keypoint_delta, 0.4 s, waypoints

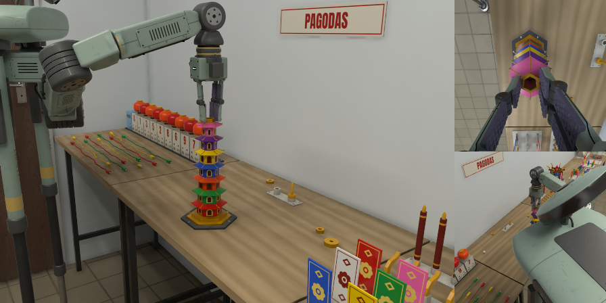R -46 207 1102, 1 100 0, 83 0 55, 25. Base. Camera 507, 0 27 96, 100 -1 0

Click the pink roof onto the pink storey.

R500500501490500492509500504 B500500500
